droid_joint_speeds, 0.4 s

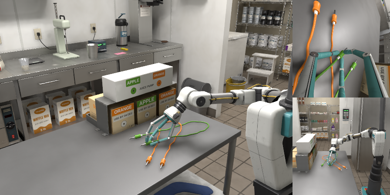R joints 73 33 -80 115 78 -48 53, 545 158 15, 7 74 -67, 89 25 37, 17, tips 0 -14 198, 14 7 199, -13 9 199. Torso joints 284. Camera -355 719 667, 79 -48 -37, -52 -85 -1

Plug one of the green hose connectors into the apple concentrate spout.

[0.04, 0.01, 0.03, 0.03, 0.03, -0.04, 0.03, 1.00, 0.000, 0.013, -0.006, -0.015, -0.005, -0.008, 0.013, -0.009, -0.007, 0.000]
